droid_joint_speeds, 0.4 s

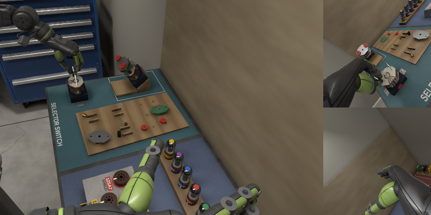R joints 44 68 0 140 -137 80 -50, 447 -292 437, 82 55 -14, 57 -82 6, 96, tips 15 -12 123, 21 106 124, 4 106 125, -13 107 122, -28 104 102. L joints 88 107 -95 122 93 -42 -8, 359 413 98, 8 -5 -100, -94 34 -9, 2, tips 15 -40 124, 24 -57 125, 6 -57 125, -10 -43 56, -22 -42 51. Torso joints 420. Base. Camera 328 -418 684, 32 65 -69, 92 -37 9

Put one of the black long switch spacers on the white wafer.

[0.01, 0.00, 0.00, 0.00, 0.00, 0.00, 0.00, 0.00, 0.000, 0.000, 0.000, 0.000, 0.000, 0.000, 0.000, 0.000, 0.000, 0.000, 0.000, 0.000, 0.000, 0.000, 0.000, 0.00, -0.01, -0.03, -0.01, -0.01, 0.03, -0.01, 1.00, 0.000, 0.000, 0.000, 0.000, 0.000, 0.000, 0.000, 0.000, 0.000, 0.000, 0.000, 0.000, 0.000, 0.000, 0.000, -0.001, 0.000, 0.000, 0.000]
